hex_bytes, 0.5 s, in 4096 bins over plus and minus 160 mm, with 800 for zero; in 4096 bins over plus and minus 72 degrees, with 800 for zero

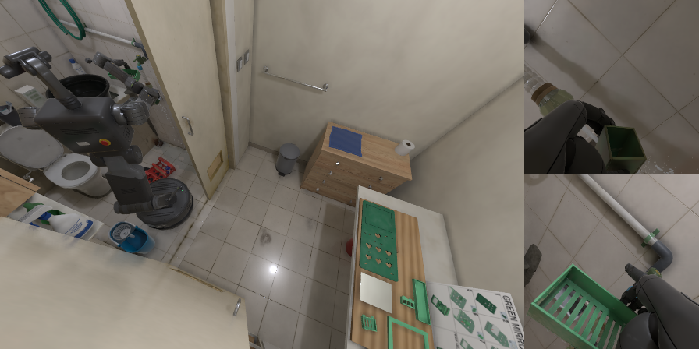R -968 788 1335, -1 97 26, -3 -26 97, 96, tips 16 6 125, 26 145 95, 3 90 125, -13 89 121, -28 89 109. L -881 1062 1416, 6 82 57, -28 56 -78, 42, tips 16 -17 124, 24 -74 125, 6 -75 125, -10 -43 56, -22 -41 51. Base. Camera 1964, 8 84 54, 100 -9 0

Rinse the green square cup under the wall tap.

80080080080080080026D8008008008008008008008008008008008008008008007F880881D800800800B777F1801801800800800800800800800800800800800800800800800
